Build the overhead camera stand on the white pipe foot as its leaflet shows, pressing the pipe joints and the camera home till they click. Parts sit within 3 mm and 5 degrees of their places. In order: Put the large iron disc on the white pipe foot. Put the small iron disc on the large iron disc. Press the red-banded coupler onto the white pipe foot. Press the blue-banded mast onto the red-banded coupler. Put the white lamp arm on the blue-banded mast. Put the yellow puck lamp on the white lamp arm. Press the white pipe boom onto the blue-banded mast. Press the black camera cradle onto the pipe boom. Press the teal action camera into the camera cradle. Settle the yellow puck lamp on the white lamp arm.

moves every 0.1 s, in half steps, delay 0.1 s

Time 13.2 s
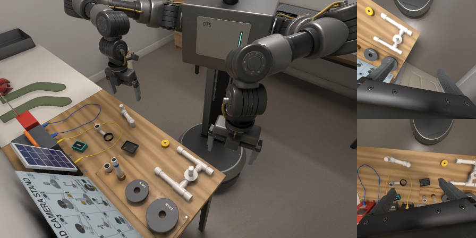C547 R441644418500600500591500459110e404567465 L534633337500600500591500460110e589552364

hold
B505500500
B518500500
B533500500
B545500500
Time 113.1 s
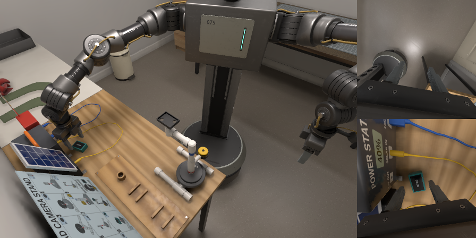C547 R377695396500600500537500593062e417605441 L608663355500600500441500419060e658570382

R504540501
R502538500
R500526500
R500512500
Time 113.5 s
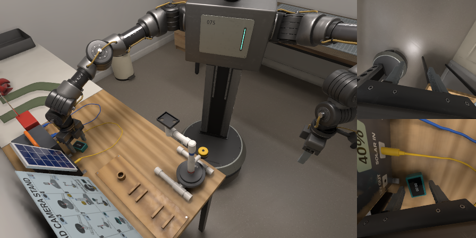C547 R377702396501600500537500593062e419611439 L608663355500600500441500419060e658570382

hold
R500500500
R500500500500500500460
R500500500500500500460
R500500500500500500460
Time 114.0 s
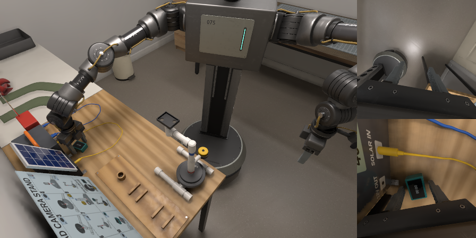C547 R377703396500600499537500593062e419611439 L608663355500600500441500419060e658570382

hold
hold
hold
R500500500500500500460
R500500500500500500490
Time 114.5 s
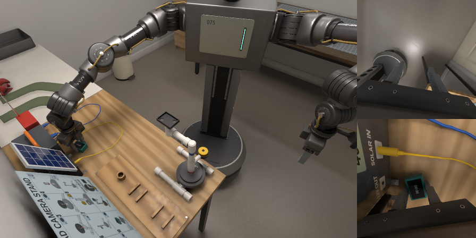C547 R377703396501600499537500593040e419611439 L608663355500600500441500419060e658570382

R500500500500500500490
R500500500500500500490
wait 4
R500492500
R502482500
R506466499
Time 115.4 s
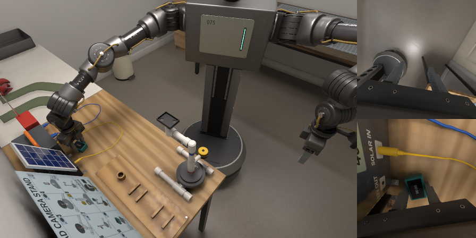C547 R377703396500600499537500593040e418610440 L608663355500600500441500419060e658570382

R515450497
R529434496500502500500
R544426492500504500500
R561424489500506498500
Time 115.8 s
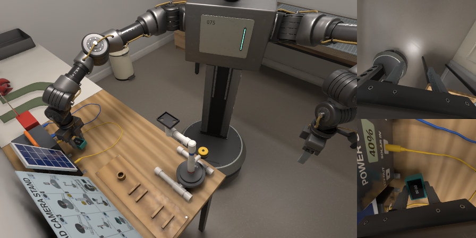C547 R382690395500600499538501592040e413599445 L608663355500600500441500419060e658570382

R572424487502508498500
R580426485502508500500
R585426484500508500500e498446510
R587428484500508498500e506440503
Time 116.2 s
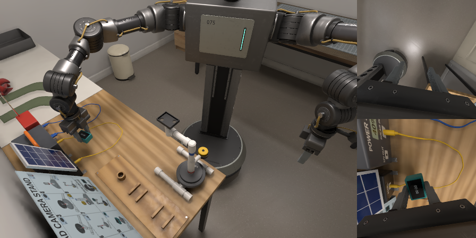C547 R398675392500600499543501590040e410588449 L608663355500600500441500419060e658570382

R587428484500508498500e516434493
R587430484500508498500e521438488
R587428484500508498500e527434485
R585428484500508498500e532434484
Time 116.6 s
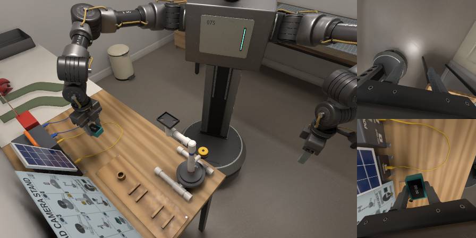C547 R413662389500600499548501588040e414575448 L608663355500600500441500419060e658570382

R587428484502508498500e538434481
R585430484502508500500e541440479
R587428482500508500500e543442480
R585430484500508498500e546442482
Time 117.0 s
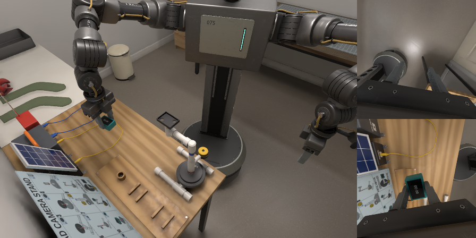C547 R430648386500600500553500585040e422562444 L608663355500600500441500419060e658570382

R585430484500508498500e550444481
R585430484500508500500e558440483
R587432482500508500500e560444483
R591440483500508500500e561454479
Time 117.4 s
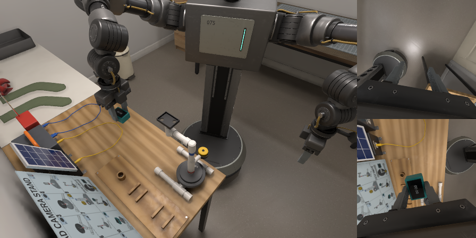C547 R448633382500600499558501582040e433550441 L608663355500600500441500419060e658570382

R593450483500508498500e565456480
R597464482500508498500e566466476
R600476481500508500500e565480470
R595490482500508500500e557494466
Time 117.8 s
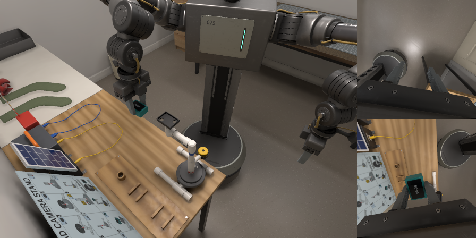C547 R467624379500600500563500578040e446543436 L608663355500600500441500419060e658570382

R587502482500506500500e551502467
R570510487500504498500e540508473
R553512490500504498500
R530512494
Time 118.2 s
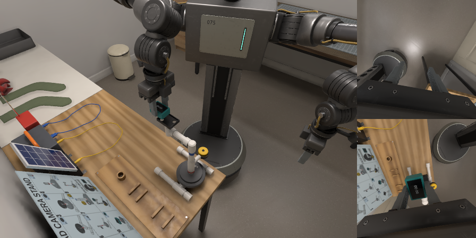C547 R484625375500600500566500575040e455544430 L608663355500600500441500419060e658570382

R517510497
hold
hold
hold
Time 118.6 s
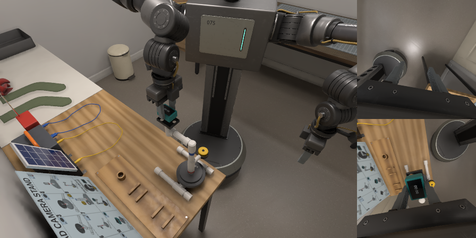C547 R487626375501600500566500575040e456545429 L608663355500600500441500419060e658570382

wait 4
R500502500
R500506500498500502500
R502512500
R502514500498502500500
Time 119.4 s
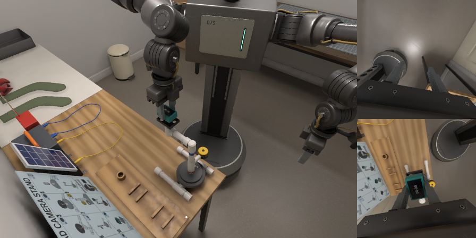C547 R487628375500600499566501575040e456546429 L608663355500600500441500419060e658570382

R500514498
R500514498
R500514500
R500512500
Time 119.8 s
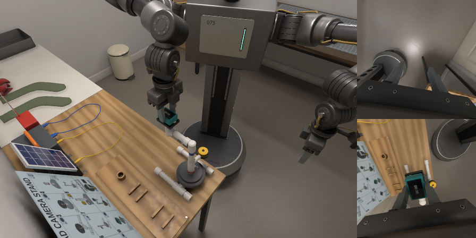C547 R487631374500600499567501574040e455548428 L608663355500600500441500419060e658570382

R500510500
R500508502
hold
hold
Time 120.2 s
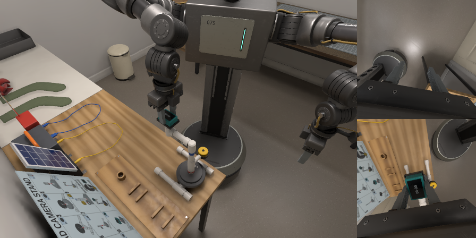C547 R487632374500600499567501574040e455549427 L608663355500600500441500419060e658570382

R500502500
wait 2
R500506500
R500510500
R500516500
R500522500
R502524498
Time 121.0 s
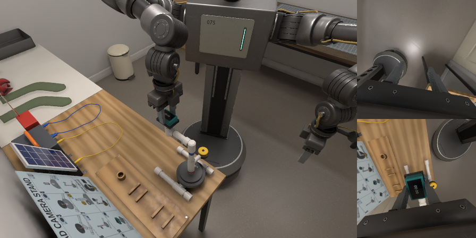C547 R487633375500600498567501574040e454549427 L608663356500600500441500419060e658570382

R501526496
hold
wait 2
R503516496
R503508496
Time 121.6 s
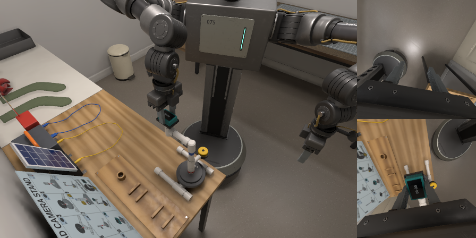C547 R487633375501600498567501574040e454549427 L608663356500600500441500419060e658570382

R501500496
R500494498
R500492500
hold
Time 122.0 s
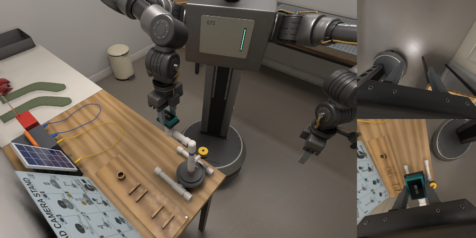C547 R487632374500600499567500574040e455549427 L608663355500600500441500419060e658570382

hold
R500494502498500500515
hold
hold
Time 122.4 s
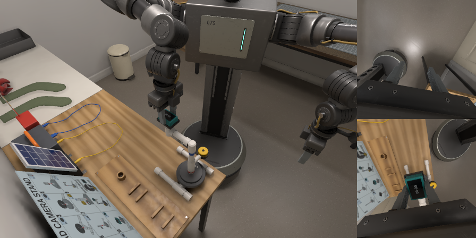C547 R487632374500600499567501574050e455549427 L608663355500600500441500419060e658570382

hold
R500502500
hold
hold
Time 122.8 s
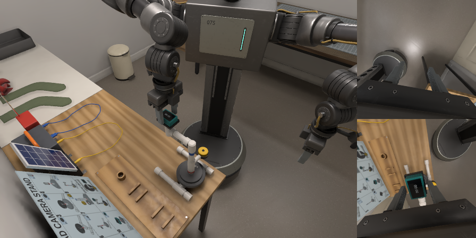C547 R487632374500600498567501574055e454549427 L608663355500600500441500419060e658570382

hold
R500492500
R500482500
R499466504
R496454509e508466520
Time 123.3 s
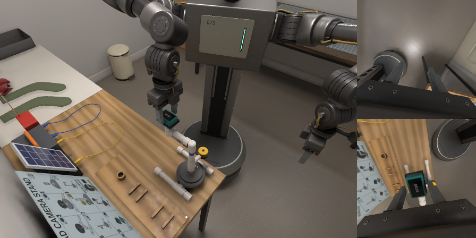C547 R487629374501600499567501574055e455547428 L608663355500600500441500419060e658570382

R488442520e502454533
R481438535e495446546
R470440551e477448557
R461448564
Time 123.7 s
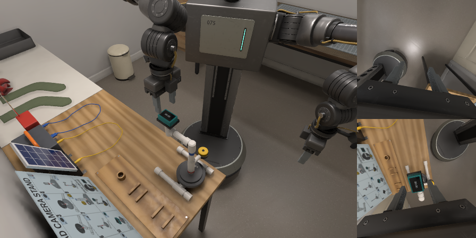C547 R485618379500600498567501574055e453537437 L608663355500600500441500419060e658570382

R456466571
R458482569
R466492559
R475496544
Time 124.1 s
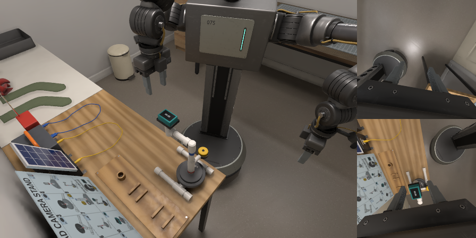C547 R476611393501600498567501574055e442533449 L608663355500600500441500419060e658570382

R485502526
R493506513
hold
hold
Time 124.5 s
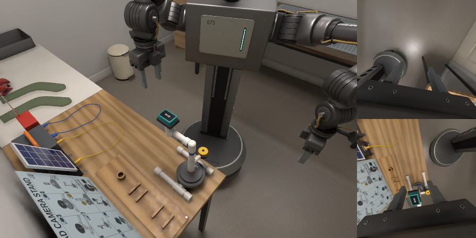C547 R474612398500600498567501574055e439533452 L608663355500600500441500419060e658570382

R500500500
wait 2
L491500502500496500500
L479500504500492500500
L458500506500484500500
